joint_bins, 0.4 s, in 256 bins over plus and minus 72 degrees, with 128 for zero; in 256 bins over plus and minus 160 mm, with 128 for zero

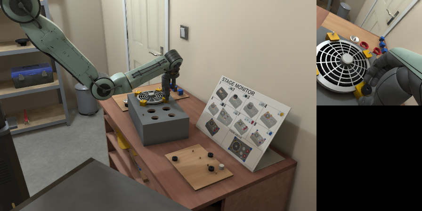R joints 10 29 79 34 -93 -62, 684 14 163, -1 0 -100, 53 85 0, 34, tips 20 30 149, 31 82 150, 8 83 150, -13 49 80. Torso joints 794. Base. Camera -69 -1046 747, 49 75 -45, 83 -56 -2

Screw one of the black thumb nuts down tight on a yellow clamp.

128 128 128 128 128 128 65 128 130 128 128 126 128 128 125 128 128 128 128 128 128 128 128
